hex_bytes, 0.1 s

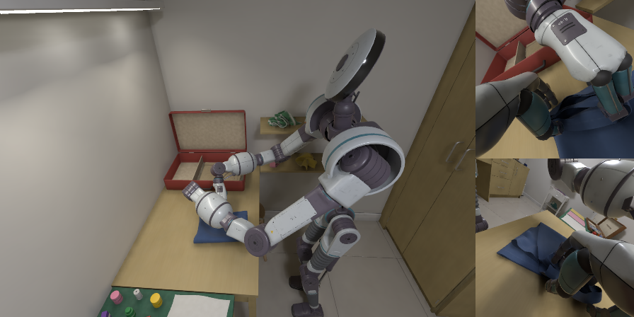R -141 1016 950, 1 99 -14, 3 -14 -99, 43, tips 22 26 153, 30 90 155, 6 89 155. L -261 1012 951, 1 99 -13, 4 -13 -99, 44, tips 21 -26 153, 30 -90 154, 6 -89 154. Base. Camera 1056, -3 56 83, 100 6 0

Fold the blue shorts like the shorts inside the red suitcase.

8008008008997FE800A6E8008008008008008008008008007FD8017F38A380A802A6F800800800800800800800800800800800800
